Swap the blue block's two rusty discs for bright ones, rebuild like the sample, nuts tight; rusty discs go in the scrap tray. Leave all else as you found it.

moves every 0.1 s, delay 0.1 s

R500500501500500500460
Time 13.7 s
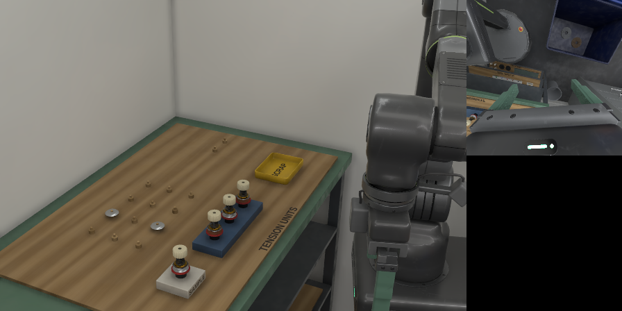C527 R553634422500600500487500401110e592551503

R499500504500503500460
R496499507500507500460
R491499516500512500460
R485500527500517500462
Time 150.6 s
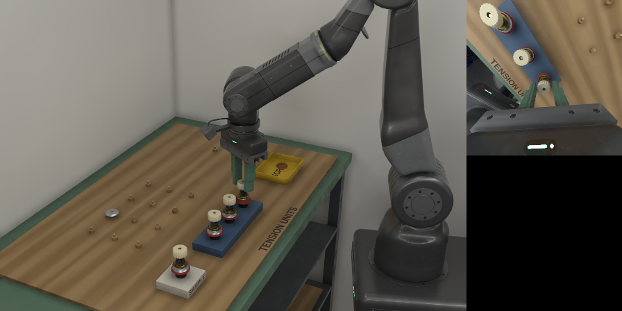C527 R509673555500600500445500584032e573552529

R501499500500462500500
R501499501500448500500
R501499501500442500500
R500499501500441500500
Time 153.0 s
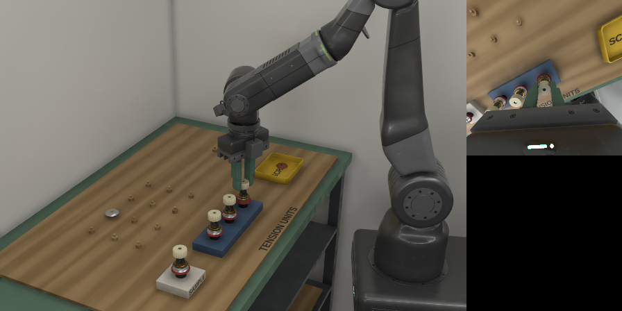C527 R509673555500600500568500574024e573552529

R501499499500477500500
hold
hold
R501499499500500500500
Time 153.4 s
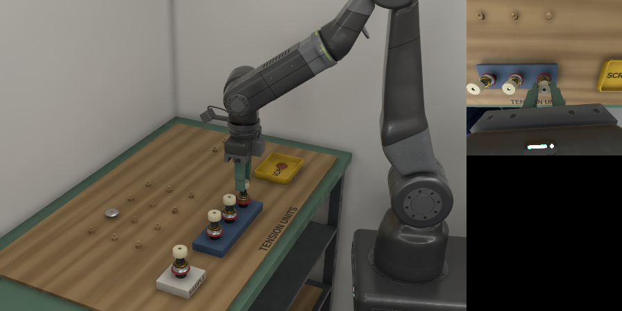C527 R509673555499600500535500594024e573552529

hold
R501499499500502500510
R501499499500511500508
R501499499500524500500
R501499499500540500500
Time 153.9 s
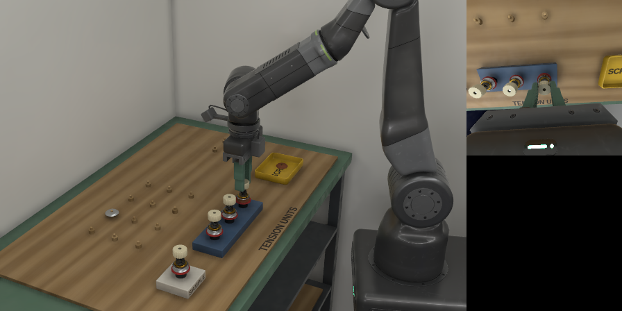C527 R509673555500600500546500589024e573552529

R501499499500553500500
R501500500500558500500
R500500500499559500500
R500500500499559500500
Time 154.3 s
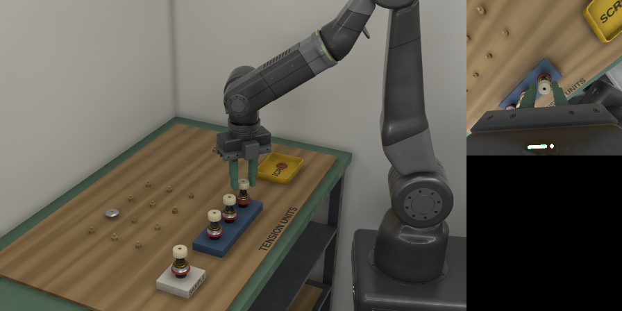C527 R509673555500600500595500530032e573552529

R501499500500559499500
R501499500500559499500
R500500500500559500500
R501500500500559500500
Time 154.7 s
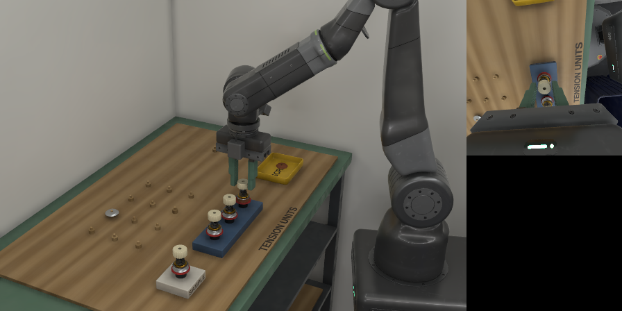C527 R509673555500600500576500435032e573552529

R501500500500558500500
R501500500500558500500
R500500500500559499500
R500499500500559499500
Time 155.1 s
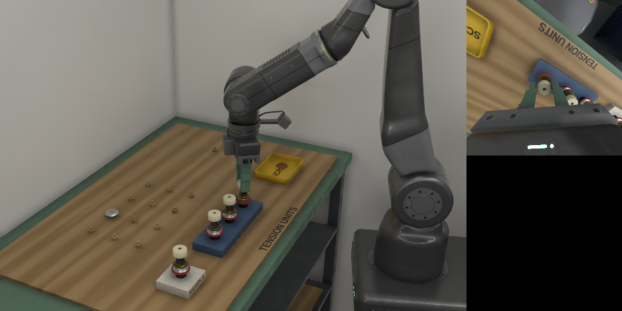C527 R509673555500600500498500400032e573552529

R500499500500559500500
R501500499500559500500
R501500499500559500500
R501500500500559500500
